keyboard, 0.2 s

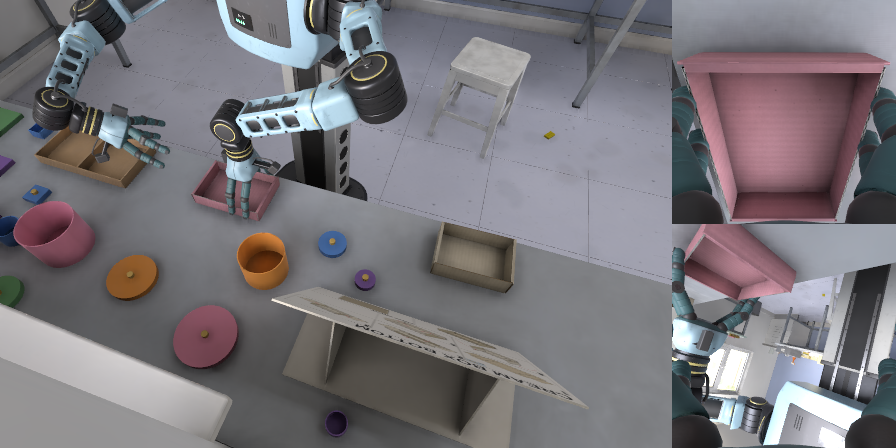R -418 664 691, 79 60 15, -38 29 88, 112, tips 19 -83 121, 19 83 120, -19 83 121, -19 -82 121. L -213 753 615, 0 100 0, -34 0 -94, 112, tips 19 68 129, 19 -69 129, -19 -69 129, -19 68 129. Base. Camera 781, -1 82 57, 100 1 0

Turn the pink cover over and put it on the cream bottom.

R> d2 r12 i2 e5 l5 L> a5 r23 w2 i2 j4 x6
